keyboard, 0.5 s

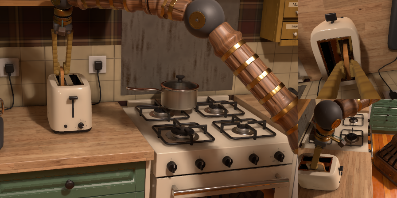R -339 452 1852, -10 94 33, -96 0 -28, 9. Camera 692, 1 29 96, 100 -3 0

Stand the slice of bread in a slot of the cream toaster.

> f10 z21
